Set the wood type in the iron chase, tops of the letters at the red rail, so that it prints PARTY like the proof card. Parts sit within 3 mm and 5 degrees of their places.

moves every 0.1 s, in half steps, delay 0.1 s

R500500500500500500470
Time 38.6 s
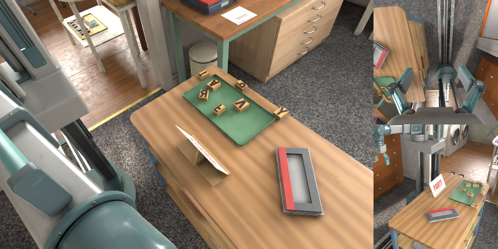C552 R494609251500600500420500439096e475557266

R501500504
R503500513500498500500
R509500537500492500500
R517500571500484500500
R525500604500478500500
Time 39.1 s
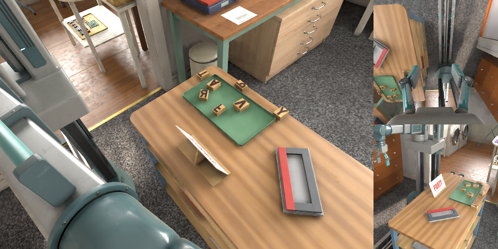C552 R495609254500600500422500437066e475557268

R533500628500472500500
R535500642500470500500
R536500648500468500500
R535500650500468500500
R535500650502466501500
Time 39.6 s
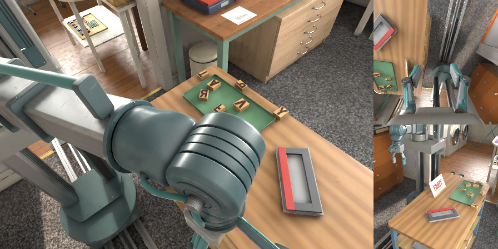C552 R502609283500600499437499422066e480557292

R535502650502468501500
R535506650502468501500
R535514650501468498500
R538524648501468498500
R538534648502468501500
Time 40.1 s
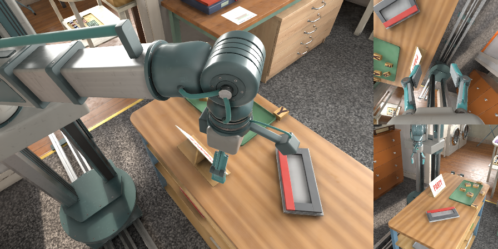C552 R509611316500600499458499409066e485558321

R538544648502468501500
R535554650502468501500
R535562650502468499500
R535570650502468499500
R536576648502468501500
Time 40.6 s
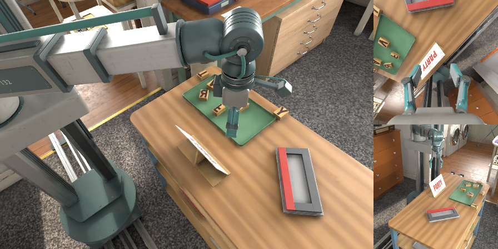C552 R517621349500600500481499402066e492567349

R538582648500468500500
R538584648500466500500
R537588650501466498500
R535590650502468499500
R535590650502468501500
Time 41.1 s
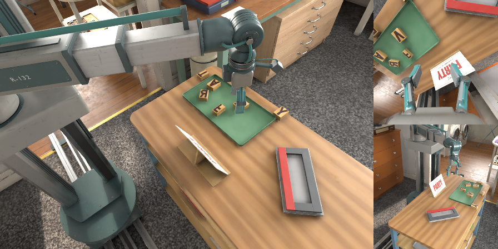C552 R525640381500600499506499400066e500582377

R536590648502468501500
R538588648502468501500
R536584648502468499500
R535580650501468498500
R535576650500468500500
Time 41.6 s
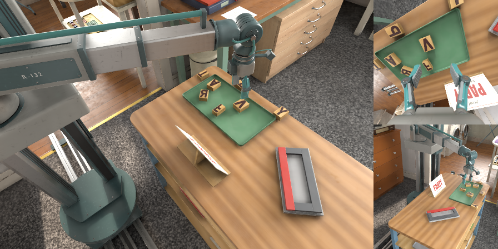C552 R533659414500600500530500405066e508599405

R536570648500468500500
R535564643502470501500
R530554624502472501500
R524546597502478501500
R515536562
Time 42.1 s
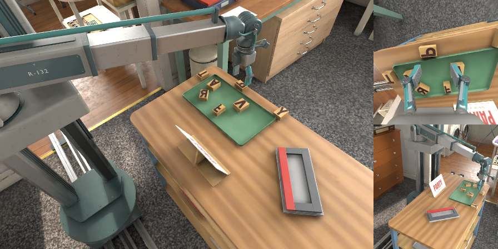C552 R540674444500600499551500414066e517612433

R508524533501494498500
R503514511
hold
R500502500
hold
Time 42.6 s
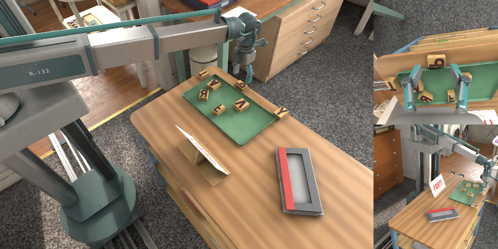C552 R541678451500600500555499416066e519617441

hold
R499512498
R499524496
R500536494
R500542494500502500500
R499540496
R501536498
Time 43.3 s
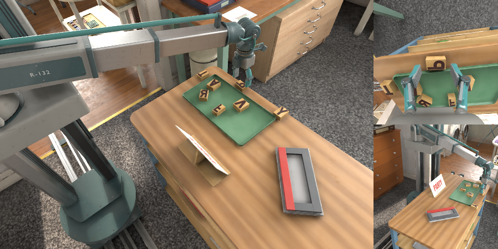C552 R541683450500600500555499416066e519621440

R500524500
R500516500
hold
hold
hold
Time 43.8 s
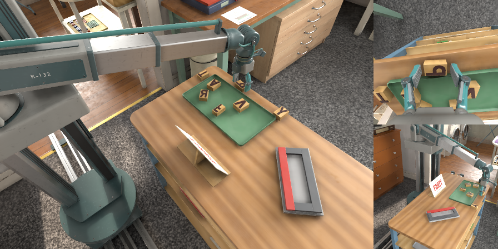C552 R541689449500600500554499416066e519626440

R500500500500500500472
hold
hold
hold
hold
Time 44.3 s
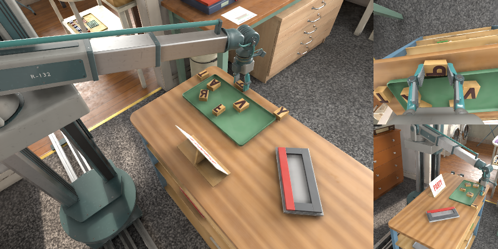C552 R541689449500600500554499416049e519626440

hold
hold
hold
R500484500
R500466500
R502442494500504500500
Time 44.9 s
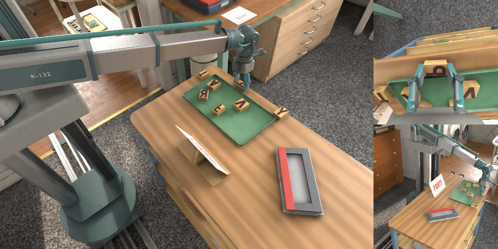C552 R541687449500600500554499416049e519626440

R506430483500512500500
R515434457500530500500
R525446428502550501500
R535470398502568501500
R541486383500580500500
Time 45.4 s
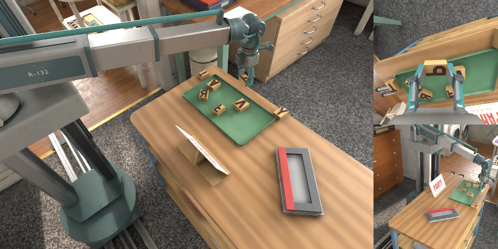C552 R544674441500600500536500407049e520614434

R544496373500586500500
R545498369498590499500
R545500367500590500500
R545500369500590500500
R545500369500590500500
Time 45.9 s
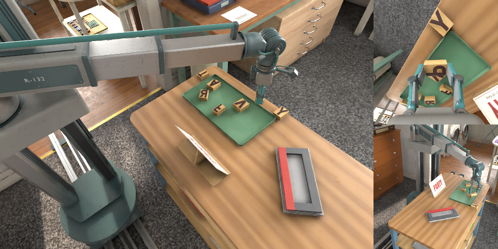C552 R554673413500600500471500404049e529613410

R545500369498590499500
R545500369498590501500
R545500369500590500500
R545502369500590500500
R544506371500590500500
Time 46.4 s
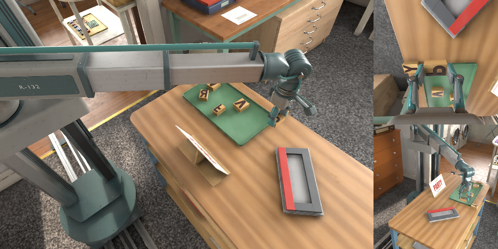C552 R564673385500600500417500444049e538613385

R544514373498588499500
R542524381498582499500
R535530399498568499500
R526532426500550500500
R515528457500530500500
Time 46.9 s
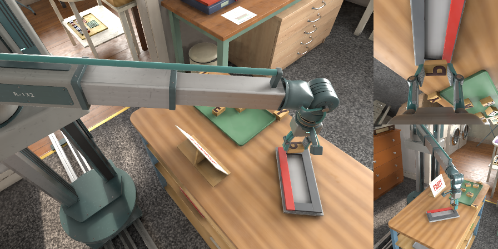C552 R573678359500600500400500502049e547616361

R507522479
hold
R500506500
hold
R500500500500500500500
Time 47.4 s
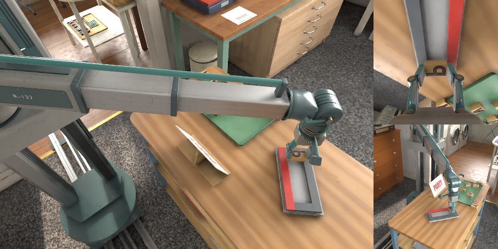C552 R574681355500600500401500511049e550620356

hold
R499500502
R496504501
R493508502
R495512503
R497512503
R499512504
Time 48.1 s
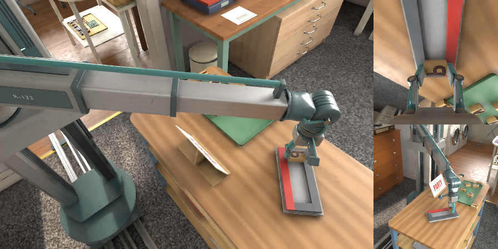C552 R573683356500600500401500511049e549621357

R501512502
R501514504
R501514504
hold
hold
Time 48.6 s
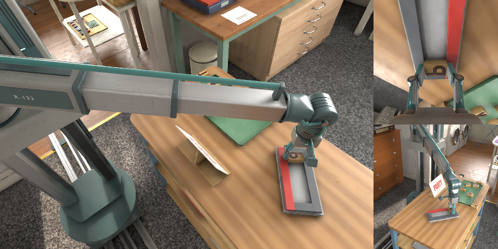C552 R573685356500600500401500511049e549624357

hold
R500500500500500500517
hold
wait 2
R500500500
hold
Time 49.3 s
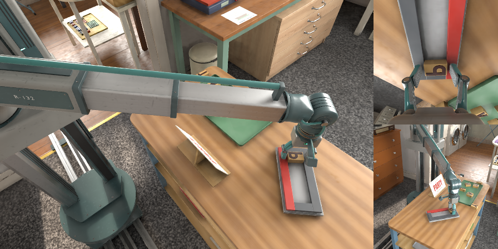C552 R573686356500600500401500511066e549624357

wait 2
R500486500
R499468502500498500490
R496446507
R489434518500496500500
R471440546500490500500
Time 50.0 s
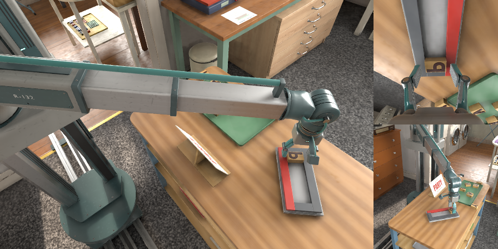C552 R573681357500600500401500510062e549620358

R454456575500482500500
R433476605500474500500
R423490622500468500500
R418498634500466500500
R417500635500466500500
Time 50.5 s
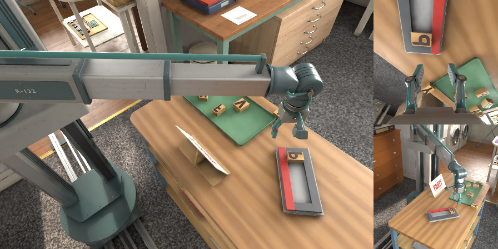C552 R563672373500600500400500496056e538612372

R417502637500466500500
R415502635502466501500
R415500635502466501500
R415500635501466502500
R417500637499466502500
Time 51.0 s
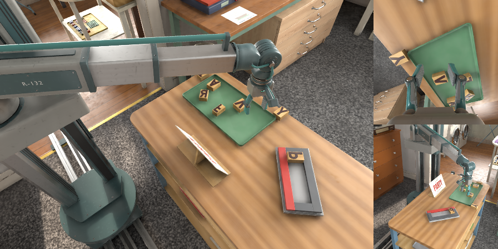C552 R544672403500600500404500470056e520612398

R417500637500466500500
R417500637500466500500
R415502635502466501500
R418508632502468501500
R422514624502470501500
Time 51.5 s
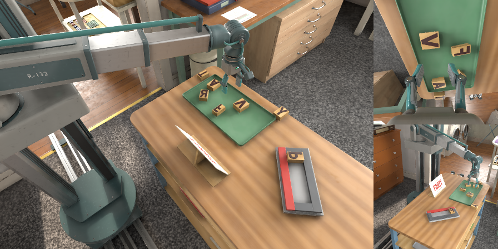C552 R526672433500600499415500447056e502612424

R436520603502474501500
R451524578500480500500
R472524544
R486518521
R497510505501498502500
